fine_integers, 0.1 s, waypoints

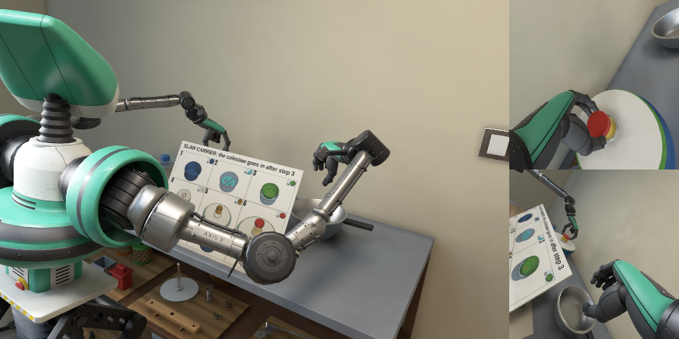R 525 -421 248, 29 34 -90, 57 69 44, 39, tips 15 20 125, 21 74 125, 4 74 125, -13 75 121, -27 77 109. L 683 65 165, 0 0 -100, -87 49 0, 45, tips 15 -16 124, 24 -76 125, 6 -75 125, -11 -43 56, -22 -42 51. Base. Camera -399 -788 617, 79 50 -35, 55 -84 5
52471,-42072,24802,9866,27379,6356,3934,1487,1965,12473,2060,7394,12502,401,7403,12532,-1266,7479,12127,-2735,7685,10914,68251,6528,16512,15879,-27096,32,4470,1498,-1580,12423,2409,-7607,12503,619,-7493,12481,-1056,-4267,5644,-2172,-4150,5101,0,0,0

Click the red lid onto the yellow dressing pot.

52639,-42100,24727,9880,27336,6353,3943,1473,1879,12378,2056,7389,12504,404,7417,12534,-1263,7485,12123,-2761,7700,10837,68253,6542,15351,15701,-27127,-137,3040,1819,-4875,11526,2212,-5877,12126,593,-5953,12021,-1018,-4233,5575,-2123,-4151,5095,6,-44,-3
